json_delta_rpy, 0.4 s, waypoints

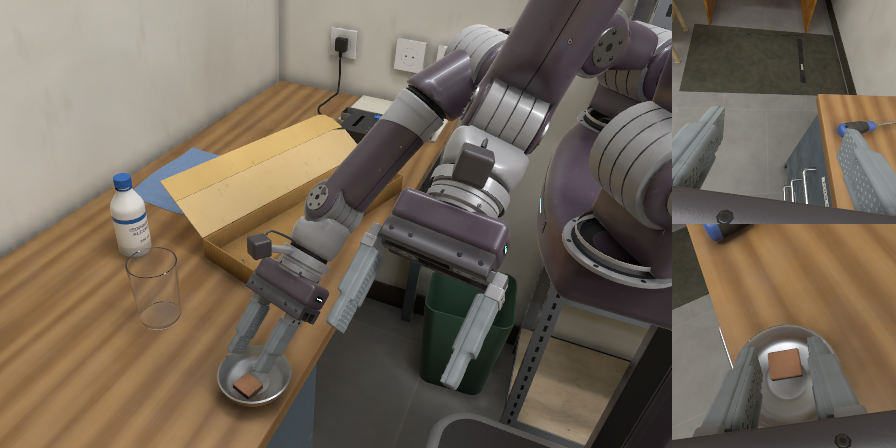R 454 351 63, 20 68 -70, 96 -28 0, 39. L 246 463 291, 14 78 -61, 99 -17 0, 93. Camera 188 767 615, 29 -77 -57, -92 -39 6

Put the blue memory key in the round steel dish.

{"right": {"position": {"x": 26.5, "y": -151.4, "z": 18.1}, "rotation": {"roll": -0.3, "pitch": 0.4, "yaw": 0.0}}, "left": {"position": {"x": 0.0, "y": -0.3, "z": 0.1}}}
